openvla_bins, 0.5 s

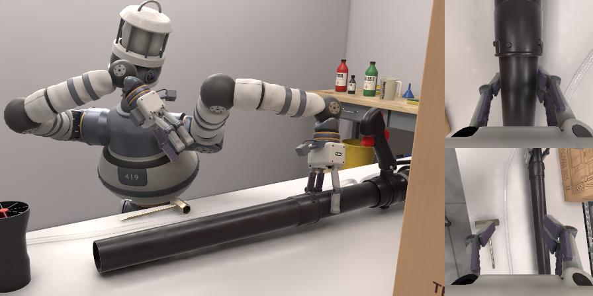R -106 5 1058, 59 80 -8, 33 -34 -88, 89. L 244 136 1059, -5 99 -10, -47 6 88, 59. Camera 421, 3 -97 -24

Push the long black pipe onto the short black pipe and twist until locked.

128 128 128 128 128 128 190 129 131 126 129 126 126 158
